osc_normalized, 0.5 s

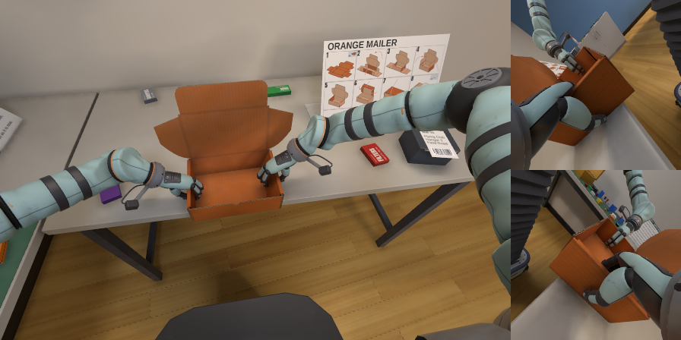R 470 -121 32, 0 9 -100, -4 99 9, 20, tips 13 23 103, 18 55 105, 3 56 105. L 463 108 15, 1 -17 -99, -4 99 -17, 4, tips 12 -32 103, 17 -49 104, 3 -49 106. Base. Head -8 49. Camera 108 -12 588, 59 -10 -80, -15 -99 1

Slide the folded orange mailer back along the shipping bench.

[0.006, -0.044, 0.017, 0.277, 0.005, -0.013, 1.00, 0.004, 0.036, -0.012, -0.002, -0.045, -0.021, 0.005, -0.033, -0.014, 0.000, 0.000, 0.000, 0.000, 0.000, 0.000, 1.00, 0.000, 0.000, 0.000, 0.000, 0.000, 0.000, 0.000, 0.000, 0.000, 0.000, 0.000, 0.000, 0.000, 0.000]
